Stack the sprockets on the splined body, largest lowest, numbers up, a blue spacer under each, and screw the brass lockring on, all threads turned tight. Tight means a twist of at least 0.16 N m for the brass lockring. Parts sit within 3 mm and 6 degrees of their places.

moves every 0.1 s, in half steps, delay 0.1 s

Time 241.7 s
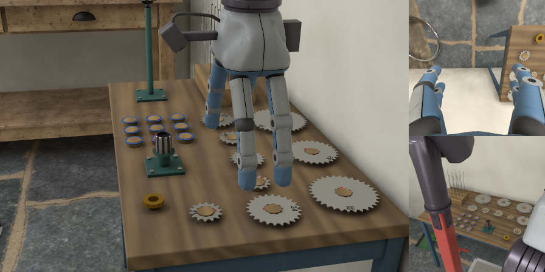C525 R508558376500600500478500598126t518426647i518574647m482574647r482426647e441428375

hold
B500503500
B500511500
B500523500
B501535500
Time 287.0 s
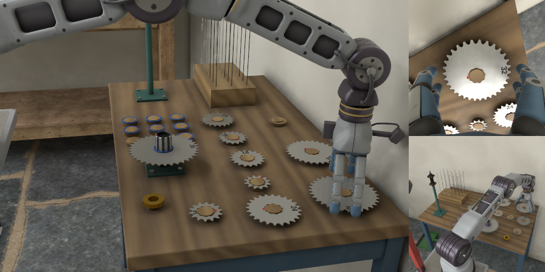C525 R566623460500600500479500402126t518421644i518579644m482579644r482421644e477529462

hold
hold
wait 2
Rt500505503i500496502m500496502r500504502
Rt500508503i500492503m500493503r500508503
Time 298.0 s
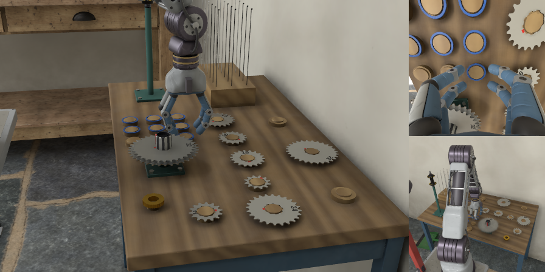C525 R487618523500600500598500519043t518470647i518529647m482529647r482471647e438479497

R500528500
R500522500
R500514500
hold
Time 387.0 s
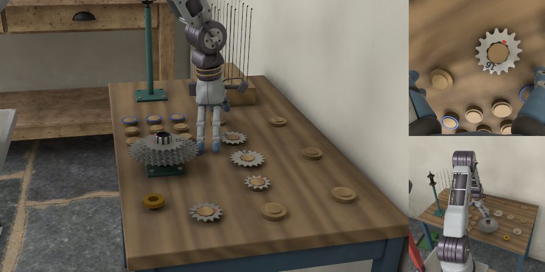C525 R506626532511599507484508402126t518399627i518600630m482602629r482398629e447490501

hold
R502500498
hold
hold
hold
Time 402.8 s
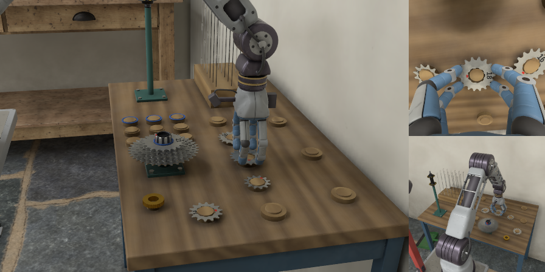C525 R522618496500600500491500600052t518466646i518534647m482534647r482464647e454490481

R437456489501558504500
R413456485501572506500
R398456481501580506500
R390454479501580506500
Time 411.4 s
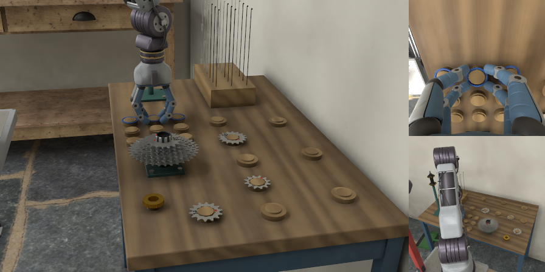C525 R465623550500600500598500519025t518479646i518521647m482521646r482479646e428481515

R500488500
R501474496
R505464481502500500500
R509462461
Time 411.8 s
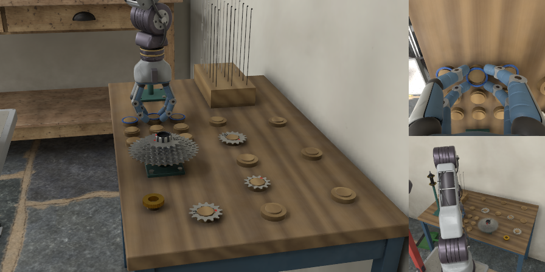C525 R465620549500600500598500519025t518479646i518521646m482521646r482479646e426478512

R514464429504500501500
R518464404504500501500
R521466386504500501500
R522464382504500501500
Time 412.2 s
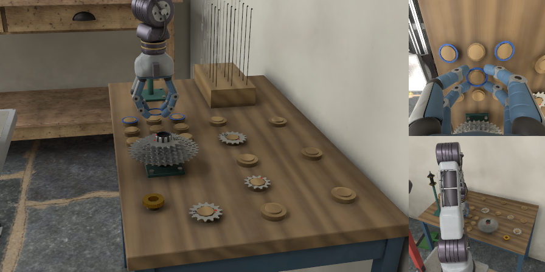C525 R468612534499600503598500519025t518479646i518521646m482521646r482479646e425471499

R522464380504500501500
R522464380504500503500
R522466380
R520470384502500500500
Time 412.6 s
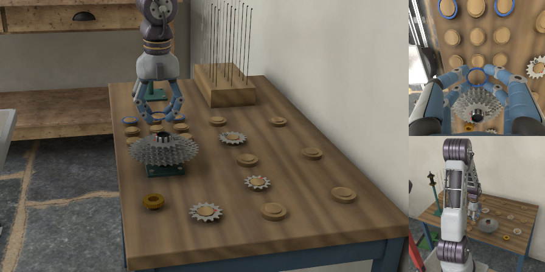C525 R473605509498600507598501519025t518479646i518521646m482521646r482479646e423465483

R518480396504500501500
R517492414
R511512447502500502500
R504524478502500500500
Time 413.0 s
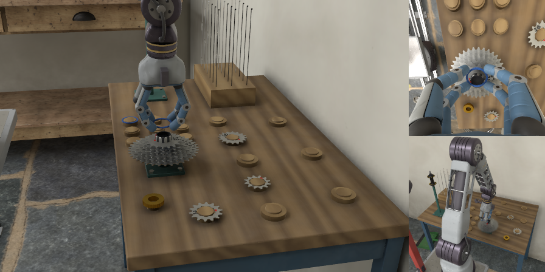C525 R476601491498600509598501519025t518479646i518521646m482521646r482479646e422463474

R500522498
hold
hold
R500500500
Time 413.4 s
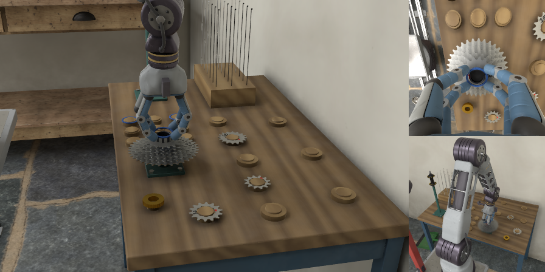C525 R476605488497599510598501519025t518479646i518521646m482521646r482479646e425465473

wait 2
R500502498498500502500
R500506498497500504500
hold
R502504500
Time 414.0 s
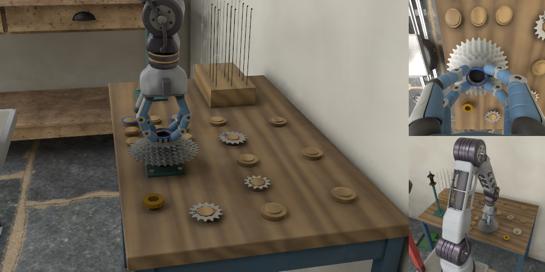C525 R476605488496600509598502519025t518479646i518521646m482521646r482479646e426465473

R500502502
R497502504
R499500504496500499500
R502502502492500499500
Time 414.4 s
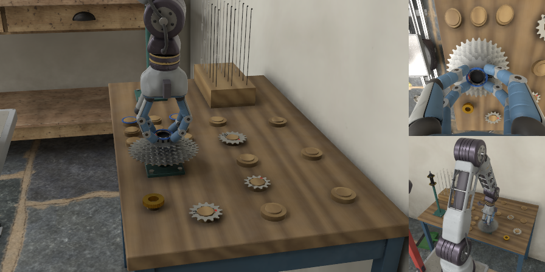C525 R476606488496600509598502519025t518480646i518521646m482521646r482479646e426465474

R502502502490500498500
R500502502490500498500
hold
hold
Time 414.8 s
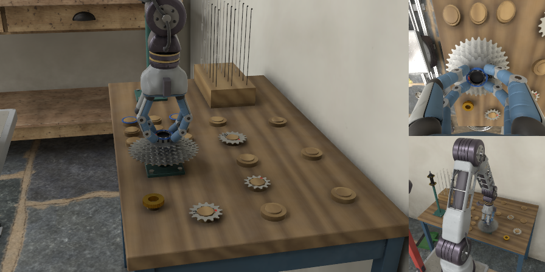C525 R476606489497600502598503519025t518479646i518521646m482521646r482479646e426466476

hold
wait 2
R500502500498500498500
hold
R500502500498500498500
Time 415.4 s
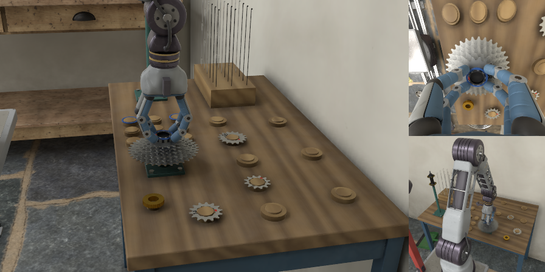C525 R476606489498600502598502519025t518479646i518521646m482521646r482479646e426466476

hold
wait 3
Rt500502500i500498500m500498500r500502500
Rt500499500i500499500m500499500r500501500
Ri500501500m500501500r500499500
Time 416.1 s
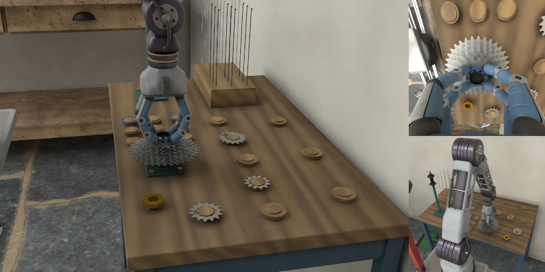C525 R476607489499600501598501519026t518479647i518521647m482521646r482479646e426466476

hold
Rt500499500i500501500m500501500r500499500
Ri500501500m500502500r500498500
Rt500495500i500506500m500506500r500494500
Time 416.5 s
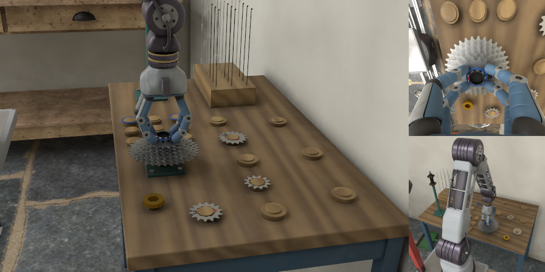C525 R476607489499600501598501519029t518477647i518522647m482523646r482477647e426466476

Rt500494500i500507500m500507500r500493500
Rt500495500m500505500r500495500
hold
Rt500499500
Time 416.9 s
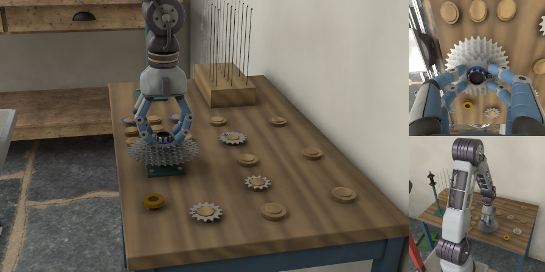C525 R476607489499600501598501519042t518471647i518529647m482529646r482471647e426466476

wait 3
R500482500500474500500t500496500i500503500m500504500r500497500
R504466503500448500500t500493500i500507500m500507500r500493500
R521460518500422498500t500490500i500510500m500510500r500490500
R542474538500406500500t500491500i500510500m500510500r500490500
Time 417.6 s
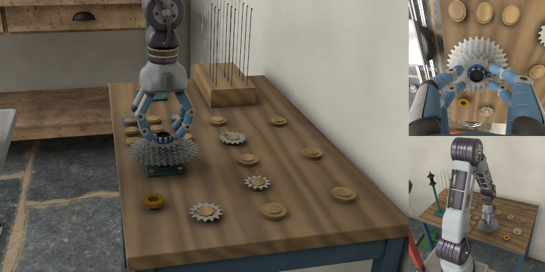C525 R476603489499600501594501535048t518467647i518532647m482532646r482468647e424464476

R565498558500396500500t500494500r500493500
R579524570500394500500
R585540575500394498500
R585542575502394498500
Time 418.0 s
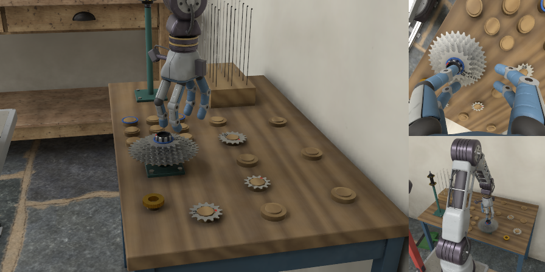C525 R490603501499600499541501591067t518459647i518541647m482541646r482459647e433471484

R585542575502394498500
R581540571502396498500
R570536565502396498500
R558530551502398500500
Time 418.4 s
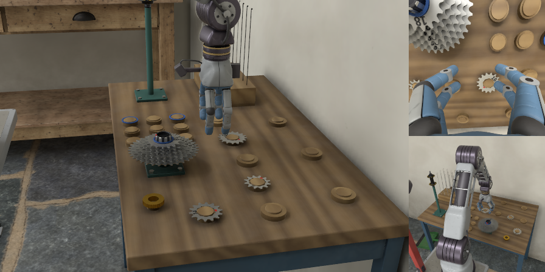C525 R507611516500600500468500595067t518458647i518542647m482542646r482458647e446484492

R541526535500410498500
R525522520500430498500
R510512510502460498500
hold
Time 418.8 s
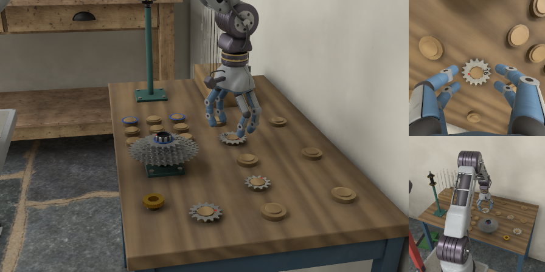C525 R515617523500600500422500562067t518458647i518542647m482542646r482458647e451491496

R500498500500498500500
hold
hold
hold
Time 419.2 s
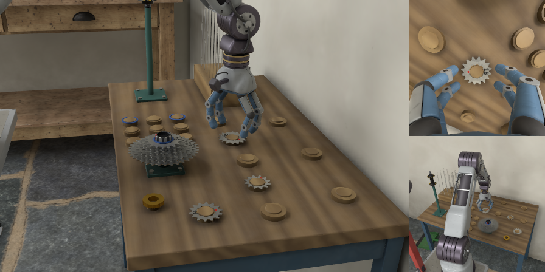C525 R515617523500600500420500560067t518458647i518542647m482542646r482458647e451491496

R500512500
R500522500
R500526500
R500522500
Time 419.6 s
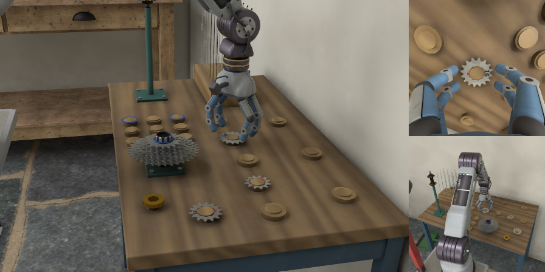C525 R515620523500600500420500560067t518458647i518542647m482542646r482458647e452492496

hold
hold
R500500500
hold
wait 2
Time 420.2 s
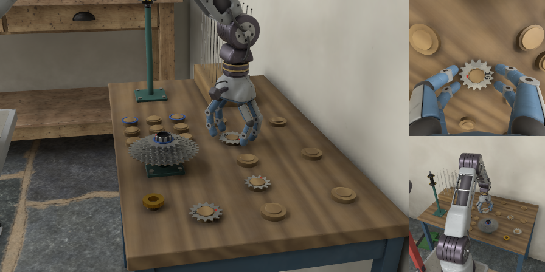C525 R515622523500600500420500560066t518459647i518541647m482541646r482459647e453493497

Rt500504500i500497500m500496500r500503500
Rt500505500i500495500m500495500r500505500
Rt500505500m500495500r500505500
Rt500505500i500495500m500495500r500505500
Rt500505500i500495500m500495500r500505500
Rt500505500i500495500m500495500r500505500
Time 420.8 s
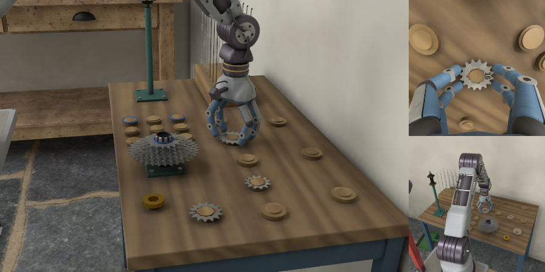C525 R515622523500600500420500560053t518466647i518535647m482535646r482465647e453493497

Rt500501500i500495500m500495500r500505500
Ri500500499m500495500r500505500
Rt500503500i500497500m500498500r500502500
Rt500507499i500492499m500494499r500507499
Rt500508498i500490498m500492498r500509498
Rt500508498i500489498m500490498r500511498
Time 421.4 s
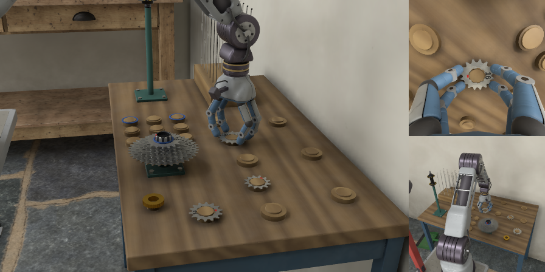C525 R515621523500600500420500560044t518471646i518531647m482531646r482469647e452493497

Rm500490498
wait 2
R500490500
R498476498500504500500
R490466490500524500500
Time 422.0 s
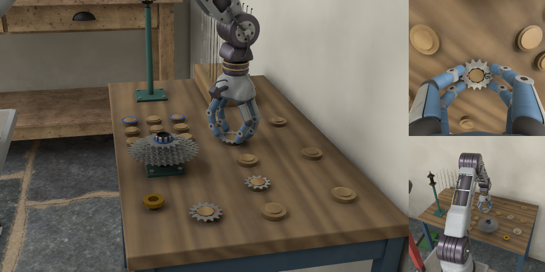C525 R515619523500600500421500561044t518471646i518531646m482530646r482469647e452492496

R477464478500550502500
R458464460497576504500
R442462448497594504500
R430462437497604504500
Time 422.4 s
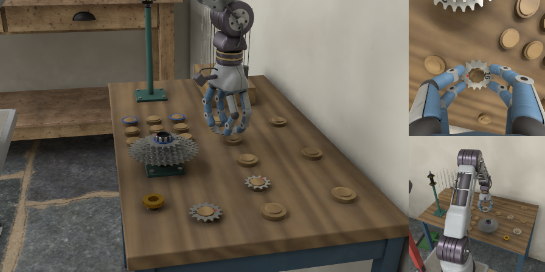C525 R507612515498600499458500591044t518471646i518531646m482530646r482469647e445483492

R422462432499606504500
R421462428499604506500
R421460428499604506500
R425464430501604506500
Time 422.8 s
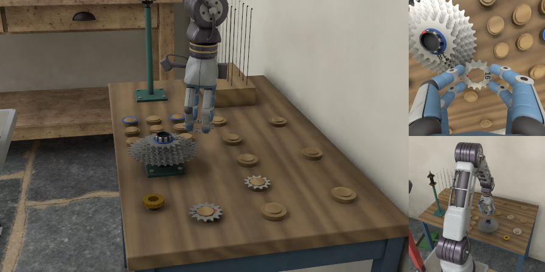C525 R491604501496600502530500595044t518471646i518531646m482530646r482469647e434471482

R426466433501604504500
R435482442501604504500
R447496454503602505500
R470514473503588505500
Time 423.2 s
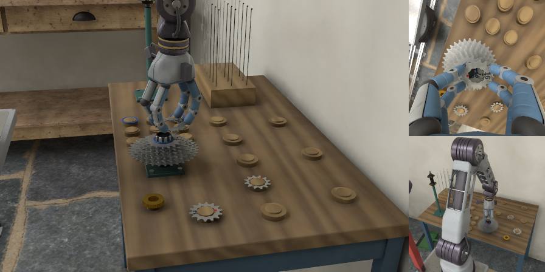C525 R478600490496600507586500551044t518471646i518531646m482530646r482469647e423464474

R488520488502570502500
R500518498500540502500
hold
hold
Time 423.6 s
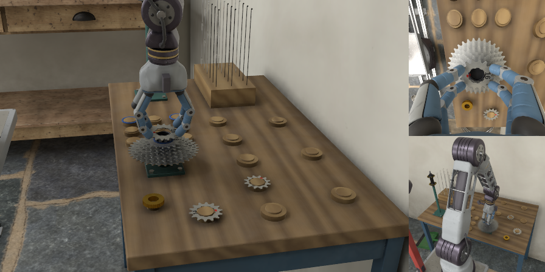C525 R476603488497600509598501520044t518471646i518531646m482530646r482469647e424464473

hold
hold
R498504500
R498506500
R500506500
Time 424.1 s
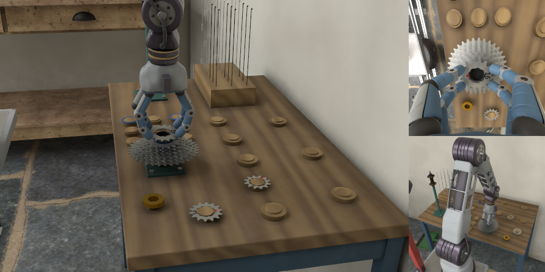C525 R476604488497600509598501520044t518471646i518531646m482530646r482469647e424464473

R502502500
R502502502
R499502504
R499502504496500499500
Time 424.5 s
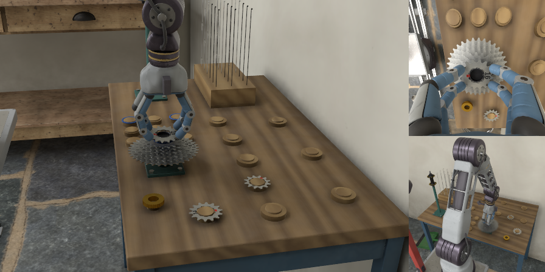C525 R476604488497600509598501520044t519471646i518531646m482530646r482469647e425464473

R499500504494500499500
R499500504492500497500
R500502502492500497500
R500502502494500499500
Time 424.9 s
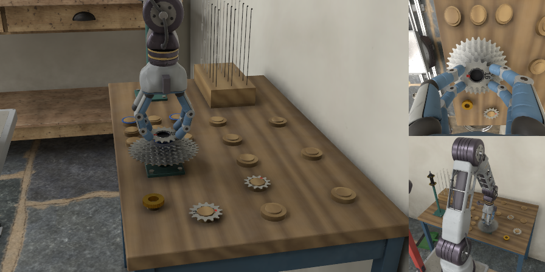C525 R476604488499600504598500520044t519471646i518531646m482530646r482469647e424464475

hold
hold
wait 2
R500506500498500500500
R500512500496500499500
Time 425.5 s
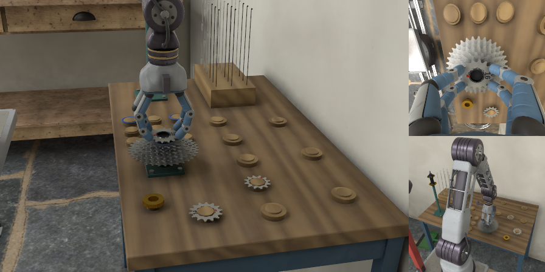C525 R476605488499600503598501520044t519471646i518531646m482530646r482469647e425465475

R500512500
hold
hold
hold
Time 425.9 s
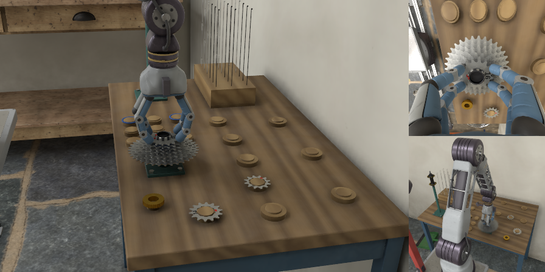C525 R476607488499600501598501520044t519471646i518531646m482530646r482469647e426465476

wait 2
Rt500504499i500492498m500493498r500508498
Rt500496500i500501500m500501500r500500499
Rt500488501i500510501m500511501r500490500
Rt500486500i500513500m500514500r500487500
Ri500512500m500512500r500488500
Rt500495500r500494500
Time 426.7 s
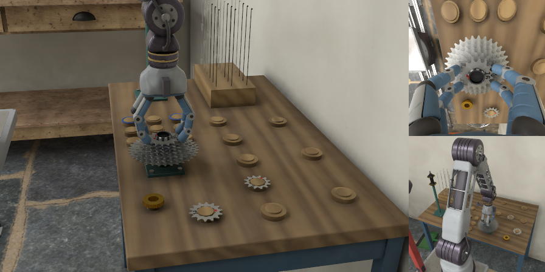C525 R476606488499600501598501520065t519459646i518540647m482540647r482460647e426465476

Ri500502500
hold
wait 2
R496488510t500504500i500497500m500496500r500503500
R490478525t500507500i500493500m500493500r500507500
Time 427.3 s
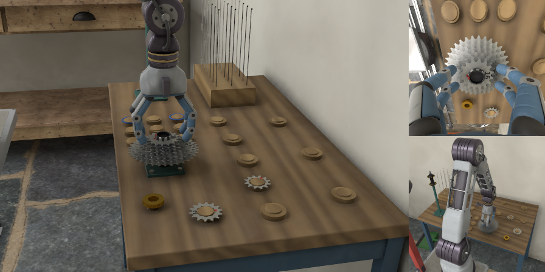C525 R476606489499600501598501520070t519457647i518543647m482543647r482457647e425465476

R475486553t500510500i500490500m500490500r500510500
R464504579t500511500i500489500m500489500r500511500
R454518602t500507500i500493500m500493500r500507500
R451524611500502500500t500509499i500487498m500487498r500513498
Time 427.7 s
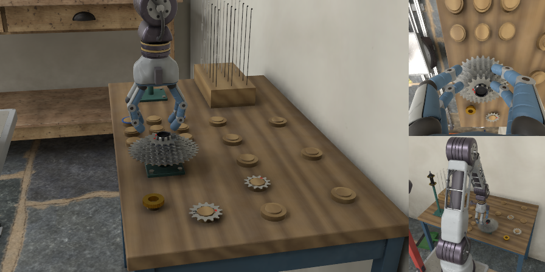C525 R470605504499600501598501520047t519469647i518532647m482532647r482468647e421464483

R448528615t500501500i500499500m500499500r500501500
R446528617t500502500i500498500m500498500r500502500
R446526615500500500500m500501501
R448524613r500501500
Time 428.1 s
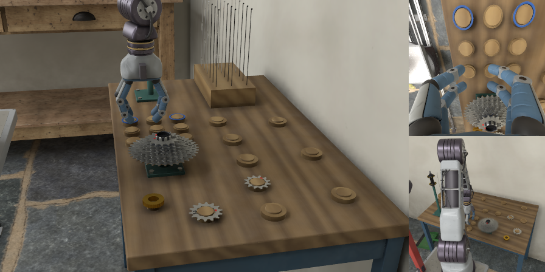C525 R460610524499600500598501519040t519472647i518528646m482528646r482472646e420467494

R455524600
R461522585
R474520558
R484518536
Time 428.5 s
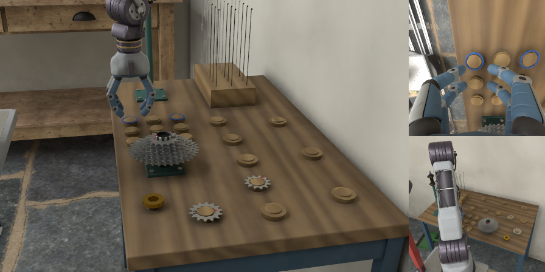C525 R451615544499600500598501519039t519472647i518528646m482528647r482472646e418471508

R493510515500500498500
R497504506
hold
hold
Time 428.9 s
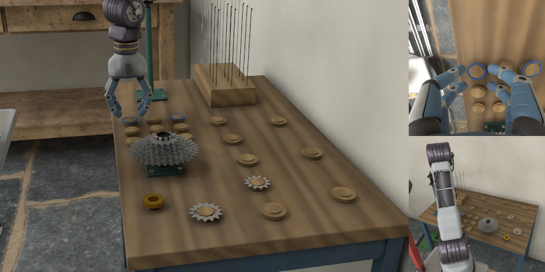C525 R450617547500600500598500519039t519472647i518528646m482528647r482472646e417473512

hold
R502510500
R500520500
R500526500
R500522500
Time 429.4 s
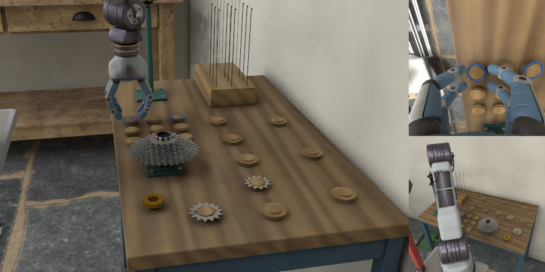C525 R450620547500600500598500519039t519473647i518528646m482528647r482472646e419475513

R500514500
hold
hold
hold
